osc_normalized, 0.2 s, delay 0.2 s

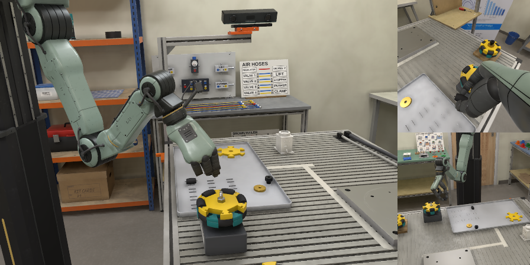R 590 -173 156, 18 46 -87, 56 -78 -30, 7, tips 19 37 149, 21 72 150, 9 54 76, -14 51 67. Base. Camera 687 -980 517, -15 94 -30, 99 14 -4

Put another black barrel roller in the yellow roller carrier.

[0.117, -0.208, 0.031, 0.079, 0.033, 0.079, 1.00, 0.000, 0.000, 0.000, 0.000, 0.000, 0.000, 0.000, 0.000, 0.000, 0.000, 0.000, 0.000, 0.000, 0.000, 0.000]
